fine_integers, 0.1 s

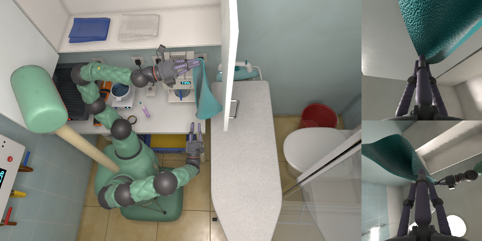R 441 195 1098, 7 82 57, -100 9 0, 34. L 477 275 1516, 97 13 20, 8 61 -79, 6. Camera 543 -349 2297, -13 43 -89, 99 5 -12
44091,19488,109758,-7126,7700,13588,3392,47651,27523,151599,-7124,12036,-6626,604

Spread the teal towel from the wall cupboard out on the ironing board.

44924,21224,110594,-7134,7708,13574,3393,47661,27534,151611,-7109,12045,-6640,0
